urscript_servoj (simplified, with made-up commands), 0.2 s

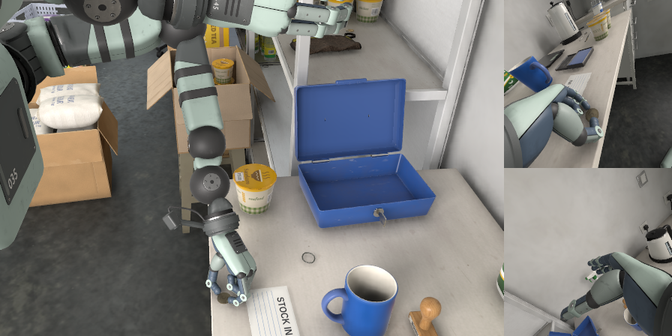R joints 151 44 81 121 66 20 74, 504 -103 546, 66 75 -9, 73 -66 -17, 81, tips 13 -10 103, 18 89 104, 3 90 105, -11 90 102. L joints 100 17 39 107 -2 11 -49, 414 -34 -1, -26 -28 -92, -72 69 -1, 11, tips 14 -22 91, 15 -53 92, 5 -37 60, -8 -34 54. Torso joints 738. Camera 402 -622 680, 8 82 -57, 100 -9 1
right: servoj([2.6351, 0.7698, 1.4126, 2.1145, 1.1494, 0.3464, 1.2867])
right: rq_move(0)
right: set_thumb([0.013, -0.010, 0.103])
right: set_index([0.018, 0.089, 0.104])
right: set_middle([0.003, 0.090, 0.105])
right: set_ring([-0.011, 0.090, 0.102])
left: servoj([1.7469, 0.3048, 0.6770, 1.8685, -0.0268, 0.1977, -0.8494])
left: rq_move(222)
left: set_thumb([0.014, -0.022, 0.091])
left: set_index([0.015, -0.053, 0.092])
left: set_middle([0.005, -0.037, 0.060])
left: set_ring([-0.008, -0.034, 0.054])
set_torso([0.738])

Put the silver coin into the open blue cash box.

left: rq_move(255)
left: set_thumb([0.014, -0.026, 0.089])
left: set_index([0.016, -0.047, 0.090])
left: set_middle([0.005, -0.037, 0.057])
left: set_ring([-0.008, -0.034, 0.052])
